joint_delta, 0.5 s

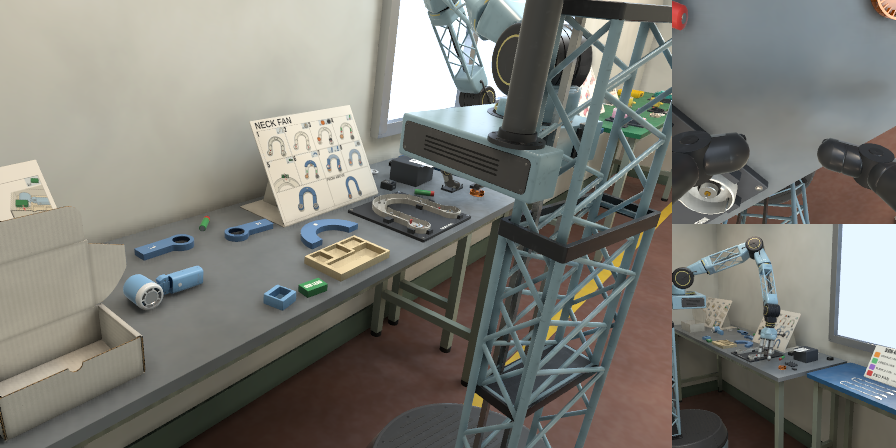R joints 12 64 -37 110 61 37 30, 477 -381 60, -11 5 -99, -50 -86 1, 46, tips 0 -36 158, 30 123 158, 0 33 160, -30 125 157. Torso joints 677. Base. Camera -572 961 626, 72 -57 -40, -59 -80 7

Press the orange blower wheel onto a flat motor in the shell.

R600534520363479508362500t500500500i500502499m500500500r500499501
